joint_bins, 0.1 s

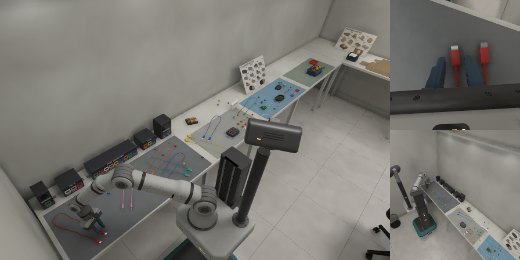R joints 46 64 74 8 65 -167, 475 -381 37, -18 38 -91, 90 44 0, 29. Torso joints 585. Base. Camera 617 432 1419, -54 -52 -66, -72 69 6

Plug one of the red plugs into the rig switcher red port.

128 130 128 128 126 127 68 128 128 128 128
